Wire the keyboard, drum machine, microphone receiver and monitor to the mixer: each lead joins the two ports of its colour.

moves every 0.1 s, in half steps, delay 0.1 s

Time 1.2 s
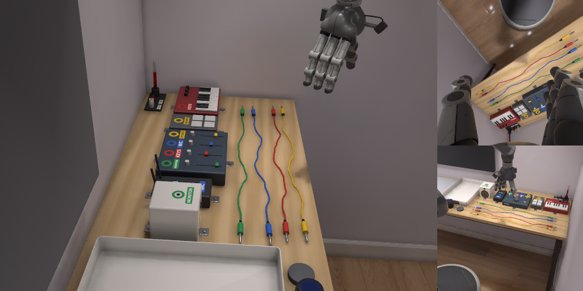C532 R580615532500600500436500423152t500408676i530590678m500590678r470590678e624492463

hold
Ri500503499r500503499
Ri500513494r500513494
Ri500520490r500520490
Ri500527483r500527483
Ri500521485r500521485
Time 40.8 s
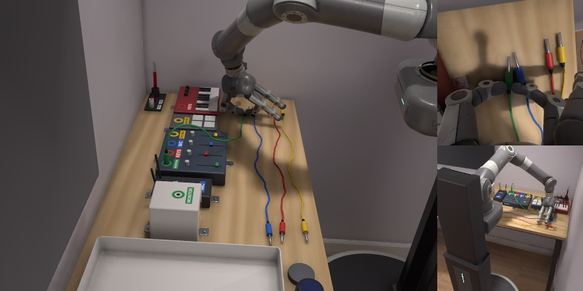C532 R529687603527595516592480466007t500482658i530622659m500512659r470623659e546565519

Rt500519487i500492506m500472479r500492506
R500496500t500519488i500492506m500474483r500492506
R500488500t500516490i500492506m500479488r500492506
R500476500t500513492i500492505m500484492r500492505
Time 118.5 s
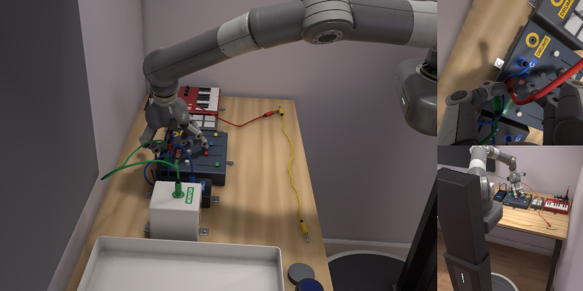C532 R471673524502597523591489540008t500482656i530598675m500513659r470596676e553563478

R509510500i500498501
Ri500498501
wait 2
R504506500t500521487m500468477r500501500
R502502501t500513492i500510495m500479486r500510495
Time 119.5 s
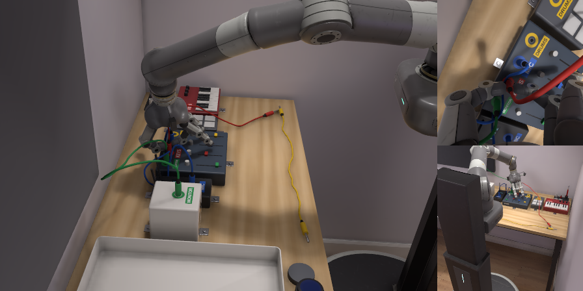C532 R471673524504597524591487540015t500479657i530615665m500518659r470615665e552563479

Rt500492501i500508493m500505501r500507494
Rt500493501m500501500
Ri500504496m500498500r500503497
hold
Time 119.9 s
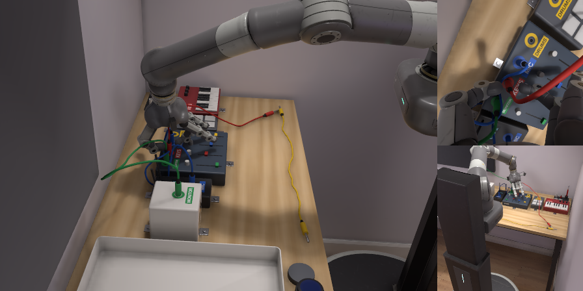C532 R471673524504597524591487540029t500473657i530621660m500526660r470622659e552563479

R501500498i500504496r500503497
R504490493i500505496
R508476481t500498502r500504496
R512458468t500499502i500503497
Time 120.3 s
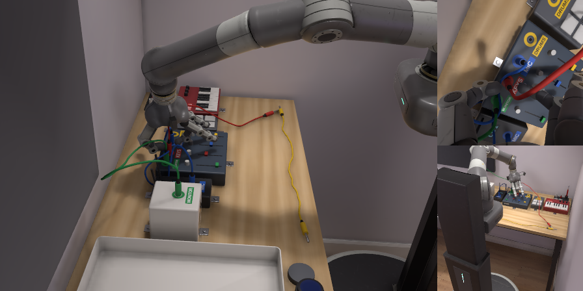C532 R472670522504597524591487540029t500471658i530624657m500524660r470622660e554561477

R518446458
R528434452500500500500t500501501r500503497
R541428449500502500500t500503499e543430462
R557434453500508500500
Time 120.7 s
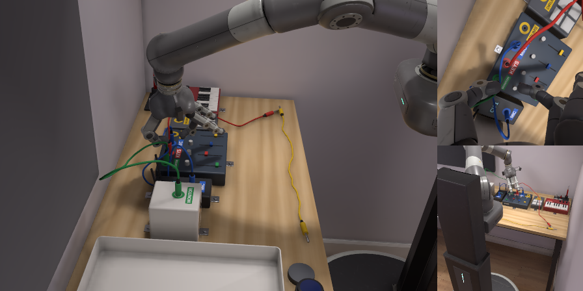C532 R478657512503597524591488539029t500471659i530625656m500524660r470621660e561548469

R573444462498514499500t500503499
R584452470496516498500i500499501r500503497
R589456477496518498500
R592462497496524498500
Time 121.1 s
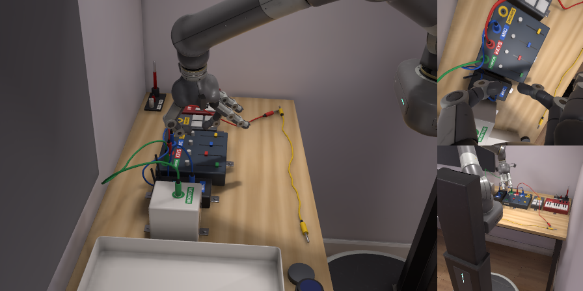C532 R496645505505598521595489529027t500474658i530625657m500524660r470620661e575532461

R591472521495528497500r500503497
R580484550495530497500
R568496572495532497500r500503497
R558506587496532500500r500503497
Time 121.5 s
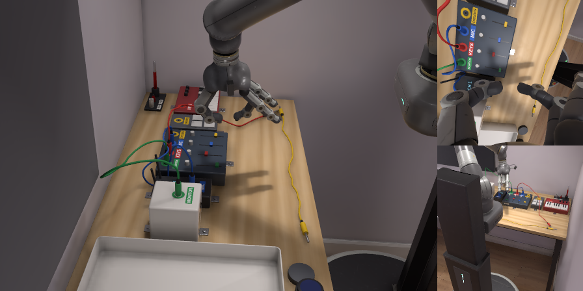C532 R514641514509598516599490507027t500474658i530624657m500524660r470619662e582522463

R550510593496530500500r500503497
R549510592496530500500r500506494
R547510591496530500500
R547512591496528503500
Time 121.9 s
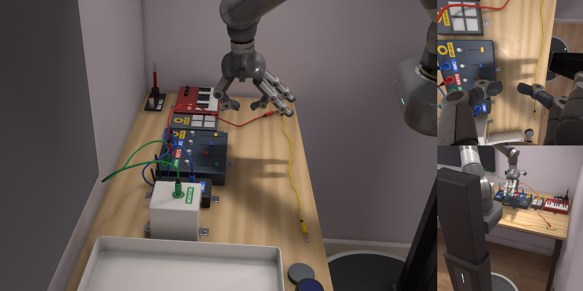C532 R525644534511599509598490484027t500474658i530624657m500524660r470618663e577520473

R549512592496528503500
R549512592496530503500
R546514592496530503500
R541518592498530504500
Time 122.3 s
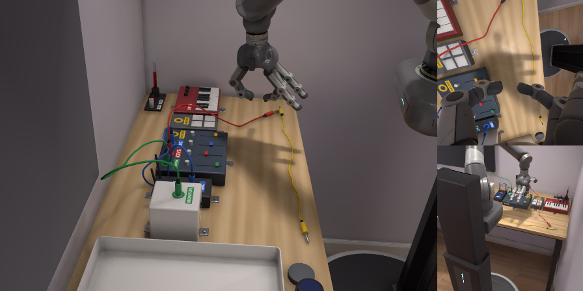C532 R536647558510599503591492460027t500474658i530624657m500524660r470619662e571519486

R540524591498528504500
R537528592498528504500
R531532591498528504500
R524540590498528504500
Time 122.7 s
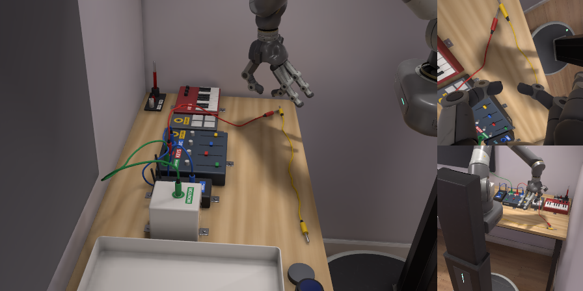C532 R544654578508600499580493441027t500474658i530624657m500524660r470619662e564524503

R518546589498526504500
R513550586500524504500
R510554583500524504500
R509558568500520504500
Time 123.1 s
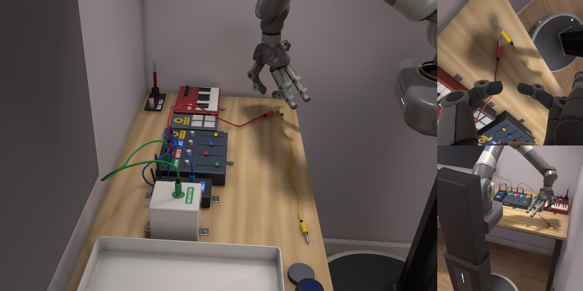C532 R546665595505600496569494428027t500474658i530624657m500524660r470619662e557534522

R507560551500514504500
R503552533501510503500
R502542517
R501526507
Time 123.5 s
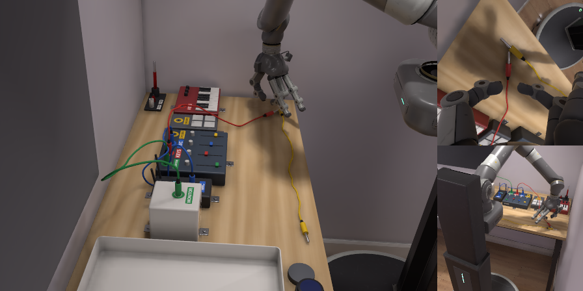C532 R547677603504600495563494423027t500474658i530624657m500524660r470619662e555543532

R499510502
hold
hold
hold
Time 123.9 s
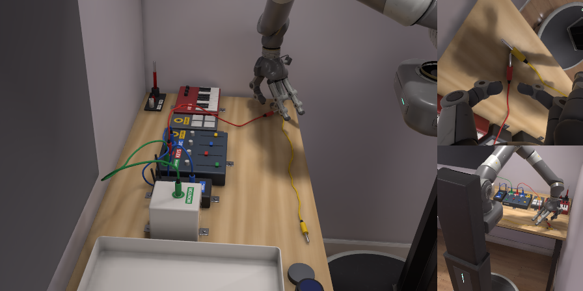C532 R547678604503600496563495423027t500474658i530624657m500524660r470619662e554544532

R502518501500502500500
R504536502
R502540501
R501534498
